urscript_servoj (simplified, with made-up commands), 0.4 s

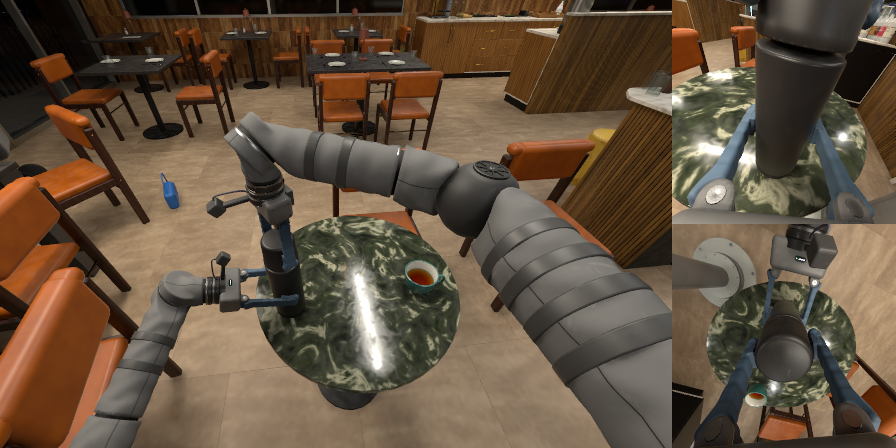R joints 90 -8 -87 69 -129 114 88, 502 157 233, 0 0 -100, 75 67 0, 75. L joints 3 23 0 98 -112 85 -98, 504 153 98, 33 -91 -26, -94 -34 0, 75. Camera 103 5 683, 74 5 -67, 7 -100 0
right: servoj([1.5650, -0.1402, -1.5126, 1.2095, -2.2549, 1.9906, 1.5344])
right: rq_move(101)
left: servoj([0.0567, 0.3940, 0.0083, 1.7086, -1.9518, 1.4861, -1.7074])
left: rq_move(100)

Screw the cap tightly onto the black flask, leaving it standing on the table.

right: servoj([1.4872, -0.1449, -1.4138, 1.2125, -2.4278, 2.1022, 2.4367])
right: rq_move(121)
left: servoj([0.0508, 0.3904, 0.0125, 1.7157, -1.9555, 1.4787, -1.6997])
left: rq_move(120)
